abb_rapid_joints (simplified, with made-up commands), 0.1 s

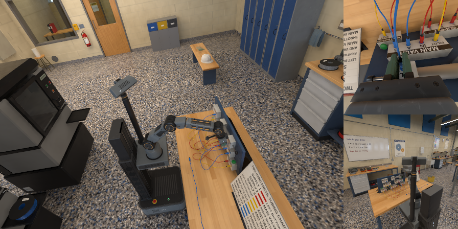R joints 18 38 62 4 68 -19, 632 -167 254, 22 0 -98, 0 100 0, 12. Torso joints 470. Base. Camera 323 -980 1327, -3 76 -65, 98 -9 -15
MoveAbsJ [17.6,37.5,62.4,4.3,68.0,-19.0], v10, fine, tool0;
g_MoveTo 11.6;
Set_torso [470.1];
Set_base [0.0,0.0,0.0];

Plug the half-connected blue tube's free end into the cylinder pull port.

MoveAbsJ [17.3,39.4,59.3,4.2,69.2,-18.6], v150, fine, tool0;
g_MoveTo 0.0;
